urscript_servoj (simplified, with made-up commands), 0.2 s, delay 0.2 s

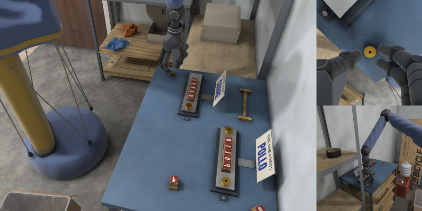R joints -39 125 8 123 -46 5 -45, 556 -506 44, 0 0 -100, -100 -8 0, 28, tips 0 -25 176, 15 25 178, -15 25 177. Torso joints 682. Base. Camera 34 -1345 761, 33 63 -70, 88 -47 -1
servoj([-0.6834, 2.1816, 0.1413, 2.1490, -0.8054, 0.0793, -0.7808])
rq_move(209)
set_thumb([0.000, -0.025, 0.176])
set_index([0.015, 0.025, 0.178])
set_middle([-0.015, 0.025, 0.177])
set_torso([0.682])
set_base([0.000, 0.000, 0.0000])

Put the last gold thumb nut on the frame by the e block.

servoj([-0.7251, 2.1811, 0.1501, 2.1383, -0.7855, 0.0568, -0.7838])
rq_move(207)
set_thumb([0.000, -0.026, 0.177])
set_index([0.015, 0.025, 0.179])
set_middle([-0.015, 0.025, 0.178])
set_base([0.000, 0.000, -0.0003])
